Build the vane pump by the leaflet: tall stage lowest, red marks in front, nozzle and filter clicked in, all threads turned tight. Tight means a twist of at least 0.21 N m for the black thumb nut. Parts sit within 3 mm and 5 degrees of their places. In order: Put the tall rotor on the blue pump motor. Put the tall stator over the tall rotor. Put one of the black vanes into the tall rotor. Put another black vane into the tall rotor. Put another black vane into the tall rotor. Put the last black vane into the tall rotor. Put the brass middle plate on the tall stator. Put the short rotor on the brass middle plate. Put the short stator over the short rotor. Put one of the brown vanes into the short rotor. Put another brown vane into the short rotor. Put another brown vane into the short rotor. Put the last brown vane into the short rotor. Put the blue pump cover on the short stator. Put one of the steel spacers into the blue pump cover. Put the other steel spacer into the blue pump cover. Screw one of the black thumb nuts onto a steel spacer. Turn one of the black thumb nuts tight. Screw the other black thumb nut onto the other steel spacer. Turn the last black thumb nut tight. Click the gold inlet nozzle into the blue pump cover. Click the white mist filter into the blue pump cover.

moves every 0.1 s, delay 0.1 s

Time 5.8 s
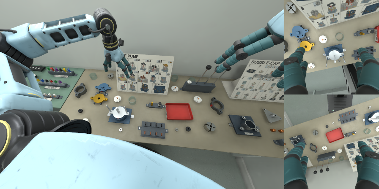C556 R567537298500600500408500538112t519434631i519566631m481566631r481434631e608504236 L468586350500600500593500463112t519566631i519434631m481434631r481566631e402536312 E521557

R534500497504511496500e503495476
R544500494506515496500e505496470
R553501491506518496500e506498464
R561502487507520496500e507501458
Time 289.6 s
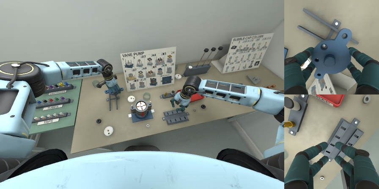C556 R559638323500600500567500426015t519484631i519516631m481515631r481485631e615558277 L449639356500600501433499574071t519543630i519455631m481456631r481542631e409551300 E500557

L541447467
L543450466
L546454464
L550462461
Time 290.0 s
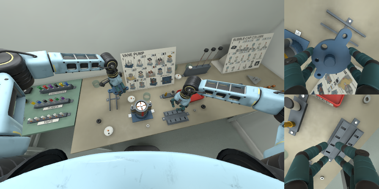C556 R559638323500600500568500426015t519484631i519516631m481515631r481485631e615558277 L462624347500600501433499574071t519543630i519455631m481456631r481542631e408541300 E500557

L553471459
L556480457
L557489456
L557495456
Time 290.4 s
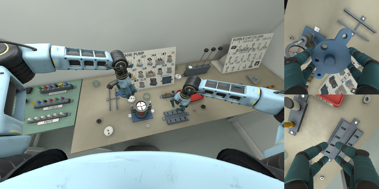C556 R559638323500600500568500426015t518484631i519516631m481515631r481485631e615558277 L478615335500600501433499574071t519543630i519455631m481456631r481542631e412535301 E500557

L556500457
L548505462
L538509470
L525510479e521502505
